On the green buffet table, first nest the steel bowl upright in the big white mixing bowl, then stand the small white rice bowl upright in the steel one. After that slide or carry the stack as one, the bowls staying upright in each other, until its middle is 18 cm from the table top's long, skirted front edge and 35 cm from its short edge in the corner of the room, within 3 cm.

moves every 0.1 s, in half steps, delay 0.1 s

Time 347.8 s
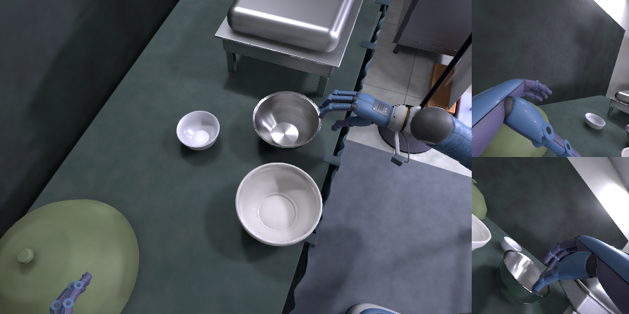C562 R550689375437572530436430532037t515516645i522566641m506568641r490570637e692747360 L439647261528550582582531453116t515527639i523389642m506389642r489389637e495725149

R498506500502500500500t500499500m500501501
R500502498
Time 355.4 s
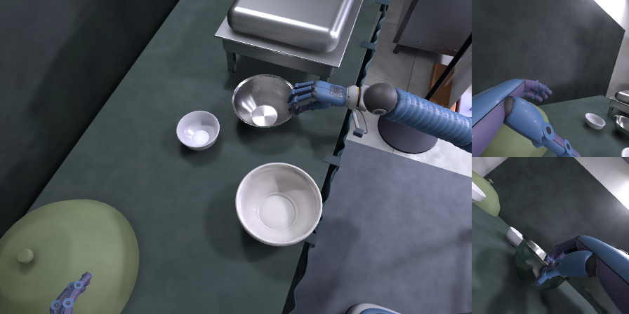C562 R532706399432571517431430517015t515525644i523555642m506555641r489559638e694735369 L439647261528550582582531453116t515527639i523389642m506389642r489389637e495725149

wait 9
R501480490500498500500
R502458480502494498500
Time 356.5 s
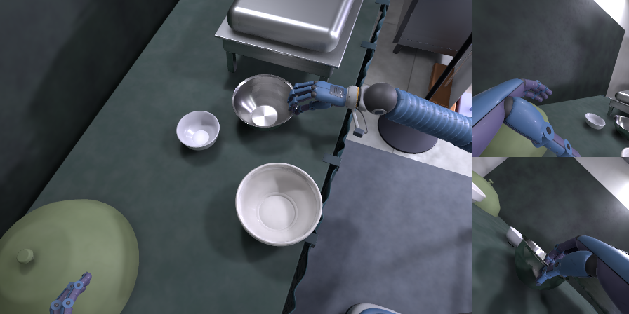C562 R532706398432571516431430517015t515525644i523555642m506555641r489559638e694734370 L439647261528550582582531453116t515527639i523389642m506389642r489389637e495725149

R503434471502490498500t501522499i498489495m499496498r501496498
R504420463500486498500t501524499i497488495r501495498
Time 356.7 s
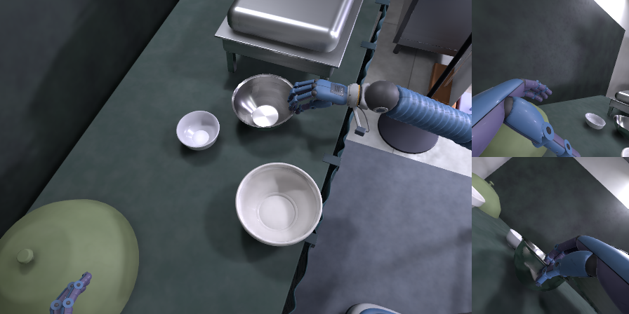C562 R532700396432572515429431514015t515525644i523555642m506555641r489559638e694728374 L439647261528550582582531453116t515527639i523389642m506389642r489389637e495725149

R503414455500484496500t501527498i497486494m500495498
R504414447501482494500t501531497i498484493m500494497
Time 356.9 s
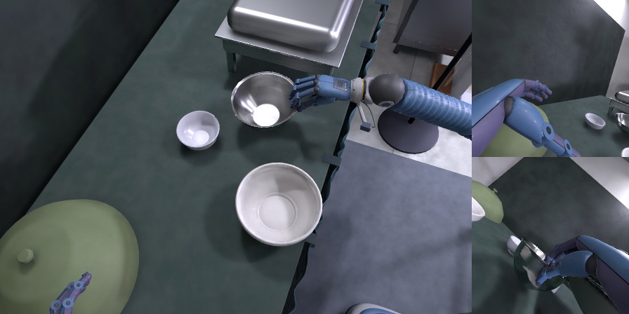C562 R532689390433573510427432509015t515525645i522555642m506555641r490559638e694720379 L439647261528550582582531453116t515527639i523389642m506389642r489389637e495725149

R504424435501480494500t502532496i498483492
R505436423501478494500
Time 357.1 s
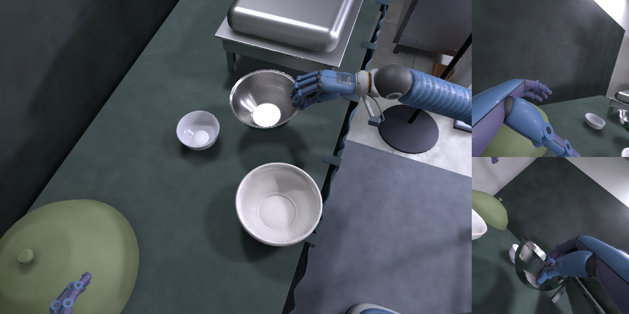C562 R532682386434575507425434505015t515526645i523555642m506555641r490559638e694710383 L439647261528550582582531453116t515527639i523389642m506389642r489389637e495725149

R503452413501476494500
R505464409501476494500
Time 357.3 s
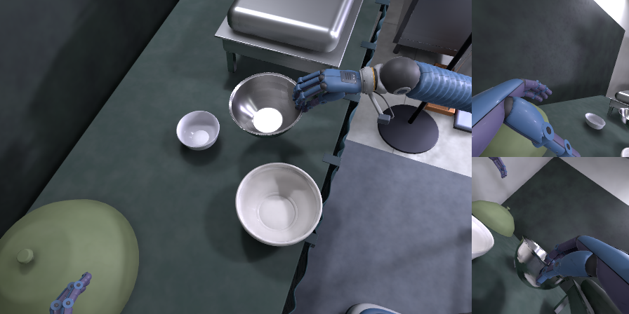C562 R533676377436577502423436499015t515526644i522555642m506555641r490559638e694702386 L439647261528550582582531453116t515527639i523389642m506389642r489389637e495725149

R504474403499476492500
R504482401499474492500
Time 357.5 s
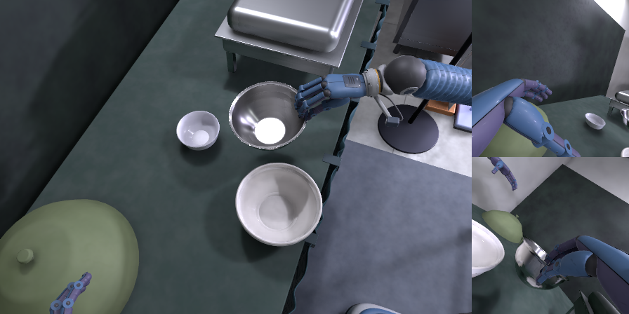C562 R533672364440580495421439490014t515526644i522555642m506555641r490559638e693696388 L439647261528550582582531453116t515527639i523389642m506389642r489389637e495725149

R504488399501474494500e463482513
R504492401499476494500
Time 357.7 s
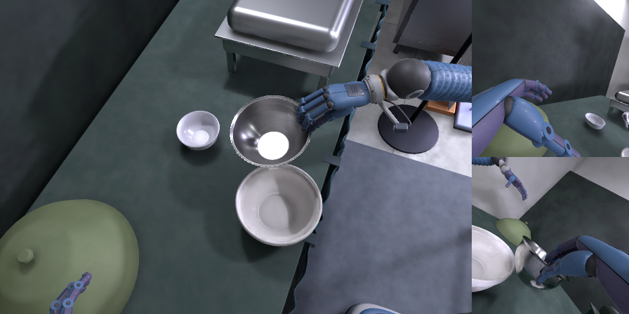C562 R533671356442581491420442484014t515526644i522555642m506555641r490560638e690693390 L439647261528550582582531453116t515527639i523389642m506389642r489389637e495725149

R502492405499476494500
R502492415499478494500
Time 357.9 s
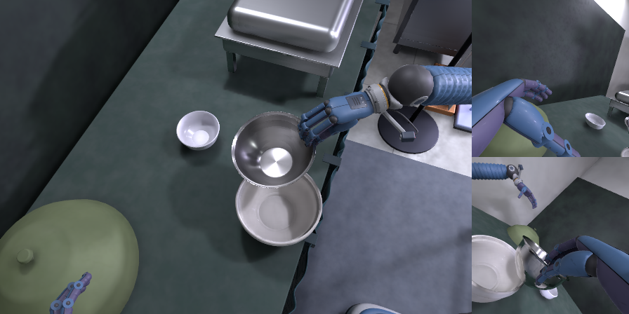C562 R534671343446583485421444475014t515526644i522555642m506555641r490559638e685694391 L439647261528550582582531453116t515527639i523389642m506389642r489389637e495725149

R502494435500484496500
R501496458500490498500
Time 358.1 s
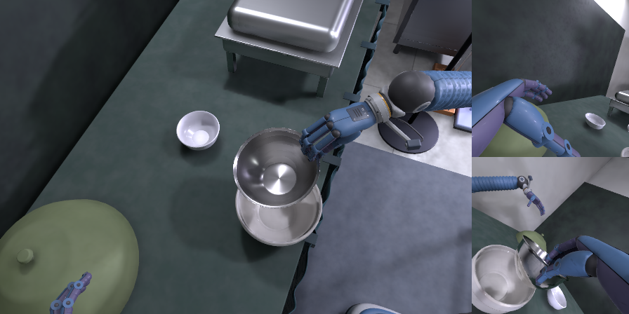C562 R534670335449584482421446470014t515526644i522555642m506555641r490560638e680696391 L439647261528550582582531453116t515527639i523389642m506389642r489389637e495725149

R501496476
R502498486500498500500
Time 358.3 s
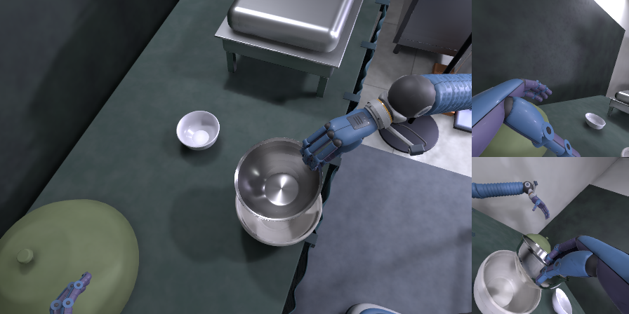C562 R534670333450585481421447469014t515526644i522555642m506555641r490560638e677697392 L439647261528550582582531453116t515527639i523389642m506389642r489389637e495725149

R503500494498498500500
R501500496
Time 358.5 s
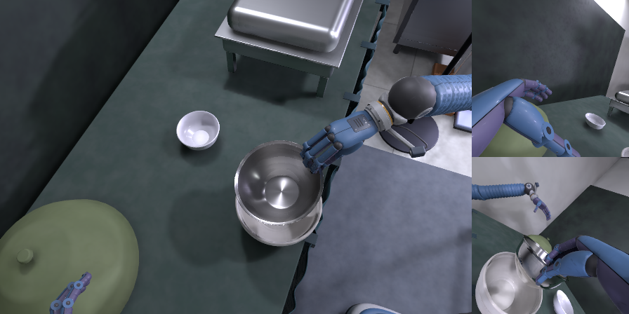C562 R534670332451585481421447468014t515526644i522555642m506555641r490560638e677697392 L439647261528550582582531453116t515527639i523389642m506389642r489389637e495725149

hold
hold
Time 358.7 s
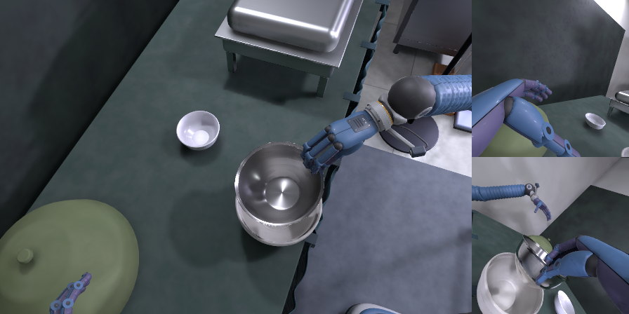C562 R534670332451585480421447468014t515526644i522555642m506555641r490560638e677697392 L439647261528550582582531453116t515527639i523389642m506389642r489389637e495725149

hold
R502520498500498500500
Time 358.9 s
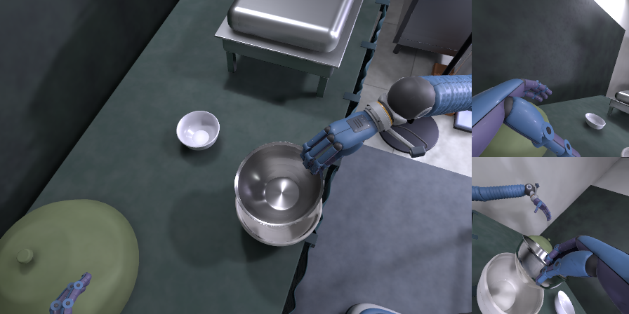C562 R534670332451585480421447468014t515526644i522555642m506555641r490559638e677697392 L439647261528550582582531453116t515527639i523389642m506389642r489389637e495725149

R504544498500496496500
R504558498499494494500
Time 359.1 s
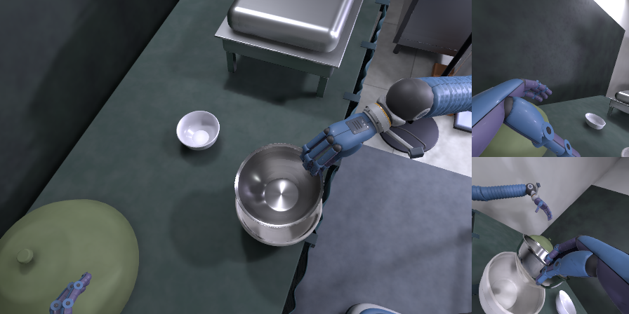C562 R535674332452585479421448467014t515526644i522555642m506555641r490559638e678698391 L439647261528550582582531453116t515527639i523389642m506389642r489389637e495725149

R504560498500494496500
R502556498500496498500
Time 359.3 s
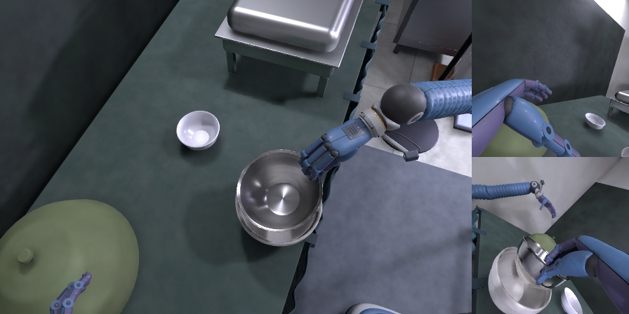C562 R535683332455587478421450465014t515526644i522555642m506555641r490559638e681699390 L439647261528550582582531453116t515527639i523389642m506389642r489389637e495725149

R500544498
R493528495
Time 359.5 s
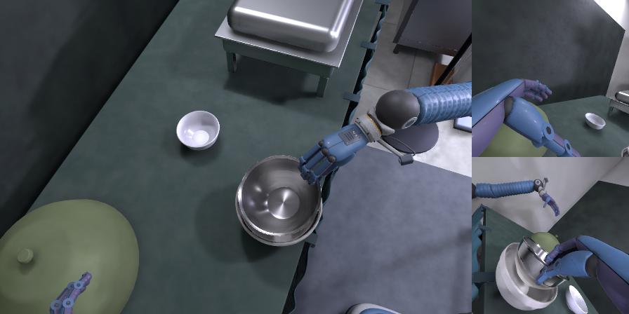C562 R535687332455587478421450465014t515526644i522555642m506555641r490559638e682701390 L439647261528550582582531453116t515527639i523389642m506389642r489389637e495725149

R489518491499500504500
R491516493499500506500
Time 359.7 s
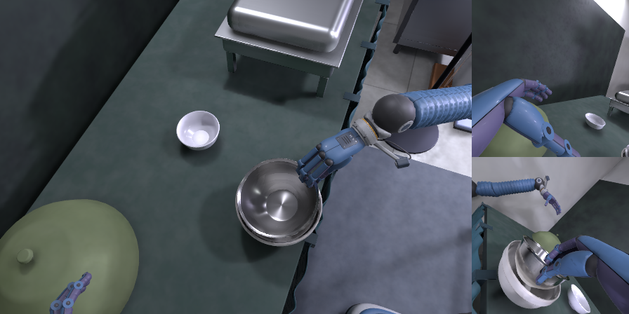C562 R533689331454586477421449465014t515526644i522555641m506555641r490559638e681703389 L439647261528550582582531453116t515527639i523389642m506389642r489389637e495725149

R498516496497500506500
R502520498497500508500
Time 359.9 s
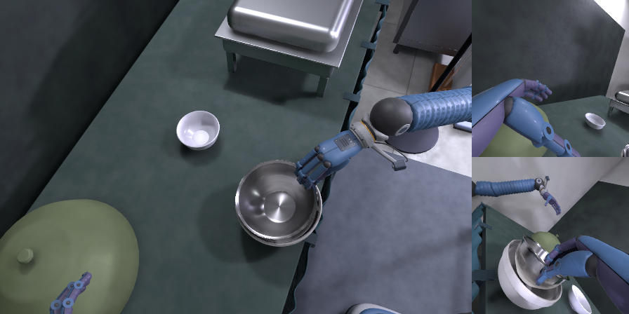C562 R533691331452585476422447466014t515526644i522554641m506555641r490559638e682704389 L439647261528550582582531453116t515527639i523389642m506389642r489389637e495725149

R502522500497500508500t501524499i498488495m500495498r500497499
R502514498t500508500i499496498m500498499r500499500
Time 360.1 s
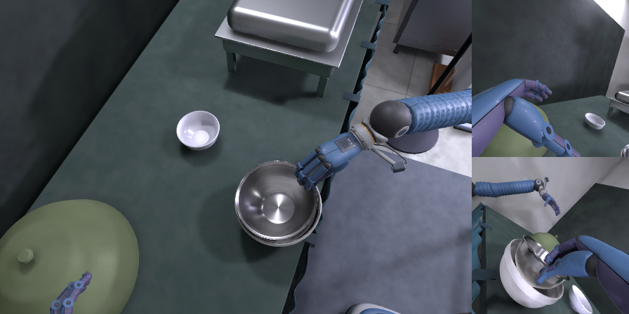C562 R533693331450583475424445466014t515525645i522554641m506555641r490559638e685705388 L439647261528550582582531453116t515527639i523389642m506389642r489389637e495725149

Rt500499500i500501500m500501500r500501500
hold
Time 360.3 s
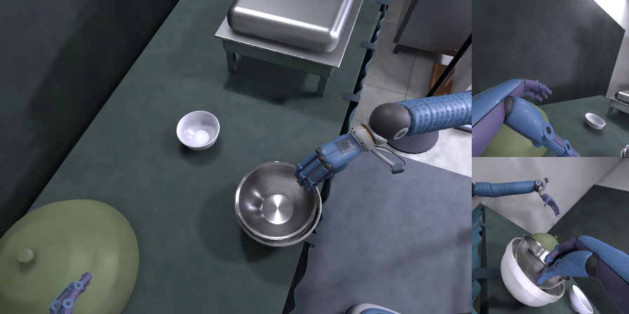C562 R533693331450583475424444466017t515524644i522556641m506555641r490560638e685705387 L439647261528550582582531453116t515527639i523389642m506389642r489389637e495725149

Ri500501500m500501500r500502500 L502500498
Rt501500500i500501500m500501500
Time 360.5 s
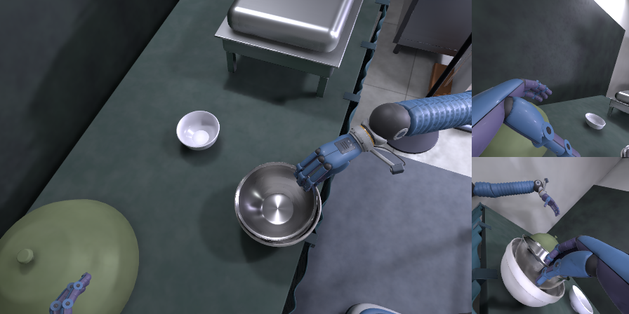C562 R533693331450583475424444466018t515524644i522557642m506556641r490561638e685705387 L439647261528550582582531453116t515527639i523389642m506389642r489389637e495725149

Rt500497500i500503500m500503500r500503500
Rt500494500i500506500m500507500r500505500
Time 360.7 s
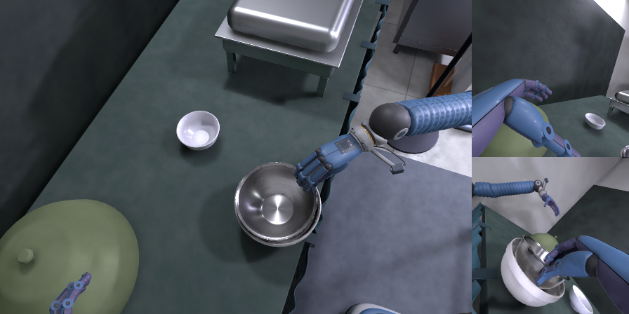C562 R533693331450583475424444466019t516524644i522558642m506557641r490562638e685705387 L439647261528550582582531453116t515527639i523389642m506389642r489389637e495725149

Rt499494500i501506500r500503500
Rt499494500m500504501r500501500
